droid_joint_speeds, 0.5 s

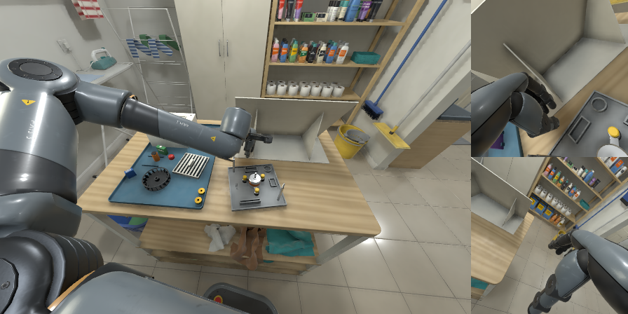R joints 6 81 52 103 -94 111 -172, 380 -419 372, 1 0 -100, 100 1 1, 96, tips 17 -13 122, 29 106 123, 6 107 125, -18 107 121. L joints 97 65 -104 124 50 -58 96, 573 83 93, 2 -3 -100, -100 1 -2, 14, tips 17 -31 124, 25 -62 125, 6 -62 125, -13 -41 67. Torso joints 595. Base. Head 15 45. Camera 129 20 512, 68 18 -71, 25 -97 0

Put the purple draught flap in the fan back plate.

[0.00, -0.01, 0.00, 0.01, 0.00, 0.00, 0.00, 0.00, 0.000, 0.000, 0.000, 0.000, 0.000, 0.000, 0.000, 0.000, 0.000, 0.000, 0.000, 0.000, 0.07, 0.31, -0.15, -0.23, 0.49, 0.76, -1.30, 0.85, 0.000, 0.000, 0.000, 0.000, 0.000, 0.000, 0.000, 0.000, 0.000, 0.000, 0.000, 0.000, 0.002, 0.000, 0.000, 0.000, 0.00, 0.00]
